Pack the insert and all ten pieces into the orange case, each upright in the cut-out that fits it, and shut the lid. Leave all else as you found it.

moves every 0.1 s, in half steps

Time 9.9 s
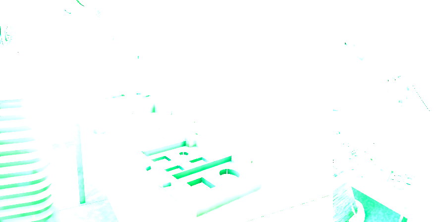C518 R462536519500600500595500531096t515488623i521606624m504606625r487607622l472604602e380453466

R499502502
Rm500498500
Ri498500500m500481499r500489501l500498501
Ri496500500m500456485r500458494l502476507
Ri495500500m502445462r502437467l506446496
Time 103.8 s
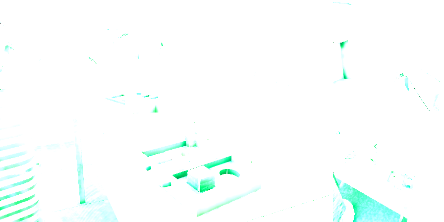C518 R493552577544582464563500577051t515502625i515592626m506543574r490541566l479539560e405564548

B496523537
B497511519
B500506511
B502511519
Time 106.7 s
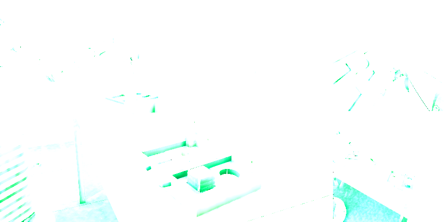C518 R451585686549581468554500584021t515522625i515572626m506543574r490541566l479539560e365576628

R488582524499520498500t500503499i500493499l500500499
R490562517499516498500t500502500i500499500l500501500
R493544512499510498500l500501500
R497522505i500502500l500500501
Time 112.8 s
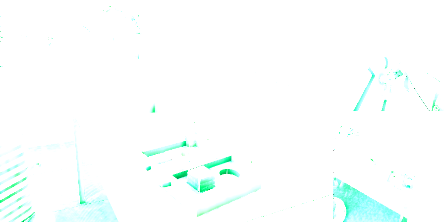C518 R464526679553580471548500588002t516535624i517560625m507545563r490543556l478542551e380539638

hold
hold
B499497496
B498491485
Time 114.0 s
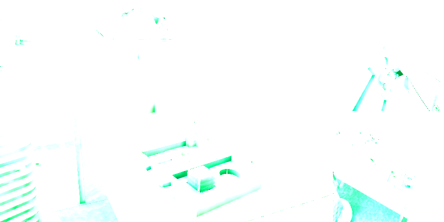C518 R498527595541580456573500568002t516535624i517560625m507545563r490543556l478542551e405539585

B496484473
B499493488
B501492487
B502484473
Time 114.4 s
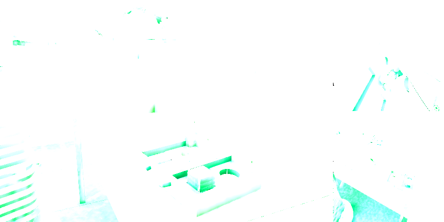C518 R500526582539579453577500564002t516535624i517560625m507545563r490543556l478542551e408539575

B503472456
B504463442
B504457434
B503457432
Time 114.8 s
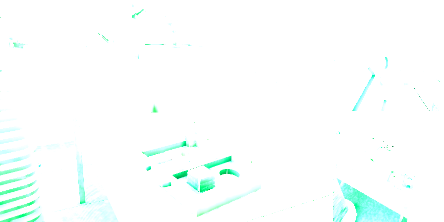C518 R511527534530580448587500550002t516535624i517560625m507545563r490543556l478542551e417539548

Rt504526488 B503459436
B503465444
B503474456
B501485475
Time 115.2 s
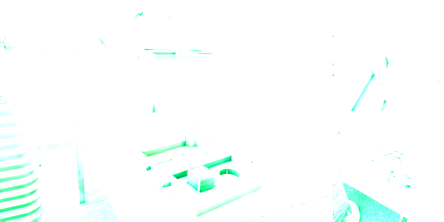C518 R512527495522580444593500537002t517535624i517560625m507545563r490543556l478542551e421539519

hold
hold
hold
hold
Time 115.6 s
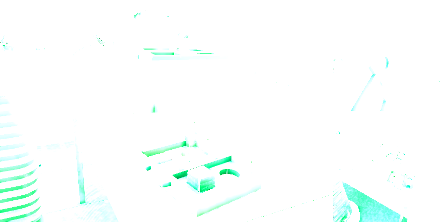C518 R511526494522580444593500536002t517535624i517560625m507545563r490543556l478542551e421539516

hold
hold
hold
hold
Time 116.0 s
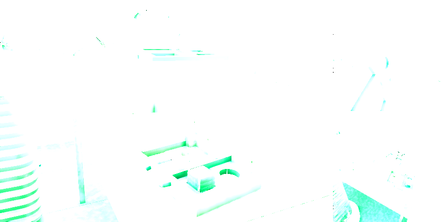C518 R511526493522580444593500536002t517535624i517560625m507545563r490543556l478542551e421539515

R497528497500498500500
R499560490500496500500
R501592483500492500500
R502604479500490500500
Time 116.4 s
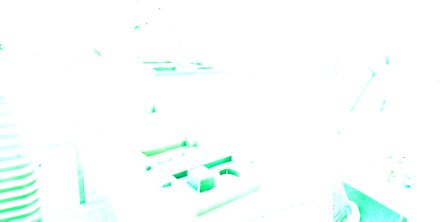C518 R512537491523580444592500539002t517535624i517560625m507545563r490543556l478542551e419547511

R502612479500488500500
R502612479500488500500
R503614480500490500500
R503616480500490500500
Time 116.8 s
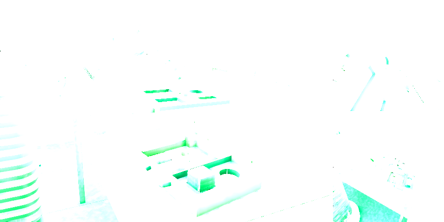C518 R513562486528580446589500546002t517535624i517560625m507545563r490543556l478542551e412560502

R503616480501490498500
R502612479501488498500
R503602480500490500500
R501594483500490500500
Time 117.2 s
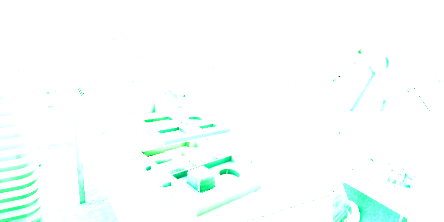C518 R515584482532580449585500553002t517535624i517560625m507545563r490543556l478542551e405569495

R501570489
R500552492500496500500
R499526496
R498512499
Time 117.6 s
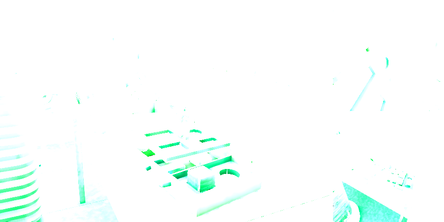C518 R515594480533580450584500555002t517535624i517560625m507545563r490543556l478542551e403571494

hold
hold
R499498502
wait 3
R497506497496496499500
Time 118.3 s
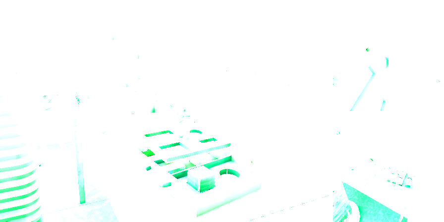C518 R515594480533580450584500555002t517535624i517560625m507545563r490543556l478542551e403571494

R495512491493492498500
R495516491491492498500t503526490i504472487
R497514497493494498500
R496518501
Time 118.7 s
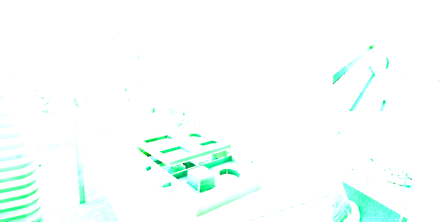C518 R515597479537577447581502559002t517535624i517559625m507545563r490543556l478542551e401572493

R497520503
R500514506
R501508512
R500506508504500499500
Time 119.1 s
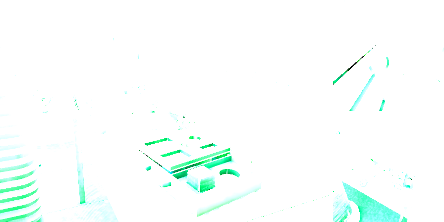C518 R515600480537577447581502559003t517534625i517559625m507545563r490543556l478542551e401573494

R496512501510500497500
R495520497
R498522499504500499500
R498524501
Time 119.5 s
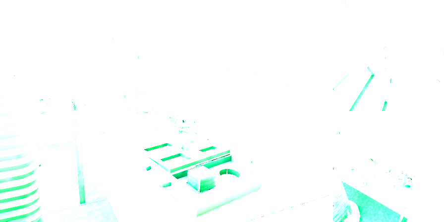C518 R515603480538579451581498559002t517534625i517559625m507545563r490543556l478542551e400574493

R498522501
R496518499
R498518499
hold
hold
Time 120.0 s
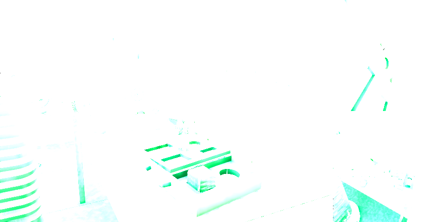C518 R515604480538578451581498559002t516535624i516559625m507545563r490543556l478542551e400574493

R498486501
R498458501
R500444500
R496452501
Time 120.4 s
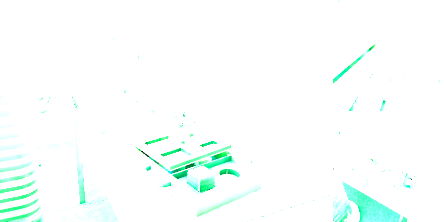C518 R515597479537579451581498559002t517535624i516559625m507545563r490543556l478542551e401573492

R496472501
R499486502
hold
hold
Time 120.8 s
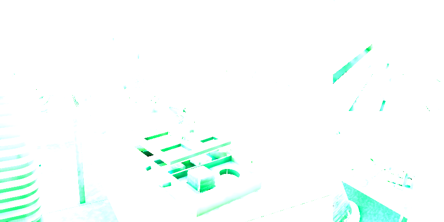C518 R515594480537579451581498559002t517535624i516559625m507545563r490543556l478542551e401572491

hold
R497504503494500502500
R497510503490500503500
R497514503489500505500
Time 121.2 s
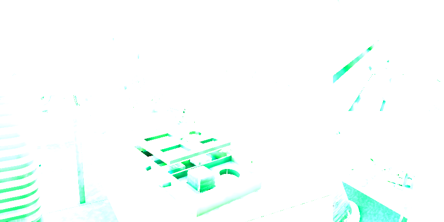C518 R515595480536577448581502559002t517535624i516559625m507545563r490543556l478542551e401572493

R499514502490500503500
R499516502494500502500
R497520503
R498514507t502527489
